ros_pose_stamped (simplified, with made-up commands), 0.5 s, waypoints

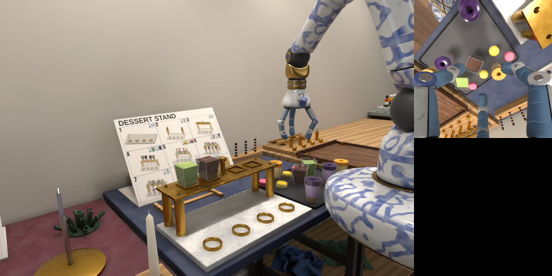R 409 -36 194, 0 1 -100, 95 32 0, 67, tips 0 -42 147, 36 21 146, -36 21 146. Base. Camera -152 753 399, 78 -58 -22, -61 -79 -4
pose: {position: {x: 0.4088, y: -0.0357, z: 0.1935}, orientation: {x: -0.584, y: -0.812, z: -0.005, w: 0.005}}
gripper: {position: 0.0673}
thumb: {thumb_x: 0.0000, thumb_y: -0.0415, thumb_z: 0.1466}
index: {index_x: 0.0363, index_y: 0.0207, index_z: 0.1462}
middle: {middle_x: -0.0362, middle_y: 0.0207, middle_z: 0.1464}
base: {forward: 0.0000, left: 0.0000, turn_left: 0.000}

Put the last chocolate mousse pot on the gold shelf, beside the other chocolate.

pose: {position: {x: 0.4078, y: -0.0782, z: 0.1015}, orientation: {x: -0.539, y: -0.843, z: 0.002, w: 0.000}}
gripper: {position: 0.0676}
thumb: {thumb_x: 0.0000, thumb_y: -0.0414, thumb_z: 0.1464}
index: {index_x: 0.0366, index_y: 0.0206, index_z: 0.1462}
middle: {middle_x: -0.0363, middle_y: 0.0202, middle_z: 0.1464}
base: {forward: 0.0002, left: -0.0001, turn_left: 0.000}
